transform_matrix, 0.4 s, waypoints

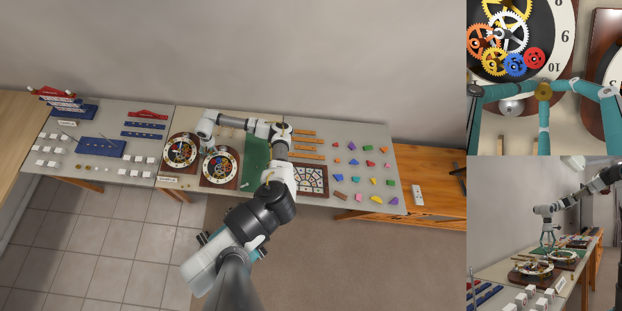R 492 -241 101, -1 0 -100, 96 29 -1, 20, tips 0 -17 199, 13 8 199, -15 8 199. Base. Head -39 67. Camera 22 -46 1228, 30 -24 -92, -62 -78 0
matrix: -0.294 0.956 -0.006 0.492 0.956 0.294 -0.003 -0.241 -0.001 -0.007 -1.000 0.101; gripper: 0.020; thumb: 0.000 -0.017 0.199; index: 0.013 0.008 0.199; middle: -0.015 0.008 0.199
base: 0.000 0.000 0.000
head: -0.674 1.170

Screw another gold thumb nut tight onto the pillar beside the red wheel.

matrix: -0.217 0.976 -0.006 0.485 0.976 0.217 -0.003 -0.233 -0.002 -0.007 -1.000 0.096; gripper: 0.005; thumb: 0.000 -0.010 0.197; index: 0.003 0.003 0.196; middle: -0.005 0.002 0.196
